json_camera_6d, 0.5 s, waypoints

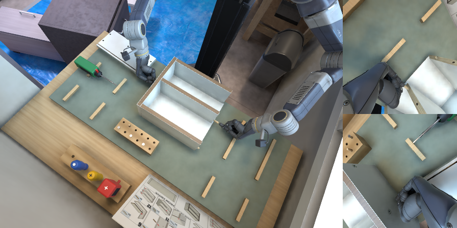R -70 -136 870, 69 63 35, -63 29 72, 0, tips 21 44 80, 17 48 124, 6 43 74, -10 40 67, -22 39 60. L 214 44 825, -81 -36 47, -10 -71 -70, 0, tips 21 -44 80, 17 -47 124, 6 -43 74, -10 -40 66, -23 -39 60. Base. Camera 840, 7 -35 -93
{"right": {"position": [-0.070, -0.136, 0.870], "rotation": [-0.354, 0.716, -0.601, -0.630, 0.292, 0.719], "gripper": 0.000, "thumb": [0.021, 0.044, 0.080], "index": [0.017, 0.048, 0.124], "middle": [0.006, 0.043, 0.074], "ring": [-0.010, 0.040, 0.067], "little": [-0.022, 0.039, 0.060]}, "left": {"position": [0.214, 0.044, 0.825], "rotation": [-0.585, 0.608, -0.537, -0.096, -0.709, -0.699], "gripper": 0.000, "thumb": [0.021, -0.044, 0.080], "index": [0.017, -0.047, 0.124], "middle": [0.006, -0.043, 0.074], "ring": [-0.010, -0.040, 0.066], "little": [-0.023, -0.039, 0.060]}, "base": [0.000, 0.000, 0.000]}

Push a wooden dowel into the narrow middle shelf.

{"right": {"position": [-0.060, -0.131, 0.869], "rotation": [-0.350, 0.718, -0.601, -0.630, 0.294, 0.718], "gripper": 0.000, "thumb": [0.021, 0.044, 0.081], "index": [0.017, 0.048, 0.125], "middle": [0.006, 0.043, 0.074], "ring": [-0.010, 0.040, 0.067], "little": [-0.023, 0.039, 0.060]}, "left": {"position": [0.199, 0.033, 0.828], "rotation": [-0.585, 0.608, -0.536, -0.096, -0.709, -0.699], "gripper": 0.000, "thumb": [0.021, -0.044, 0.080], "index": [0.017, -0.047, 0.125], "middle": [0.006, -0.043, 0.074], "ring": [-0.010, -0.040, 0.067], "little": [-0.023, -0.039, 0.060]}, "base": [0.000, 0.000, 0.000]}
